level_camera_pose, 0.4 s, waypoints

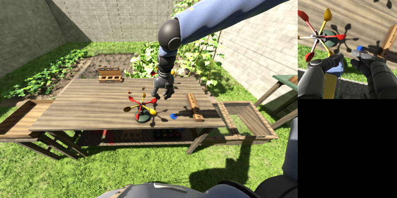R 82 428 465, 3 99 17, 96 -7 26, 20, tips 0 -22 177, 15 20 178, -15 20 178. Base. Camera 1508, 0 70 72, 100 0 0
R521607366503599517596493526020t500500500i500500500m500500500 B500500500

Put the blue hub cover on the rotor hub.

R524605367505599514598493516020t500501499
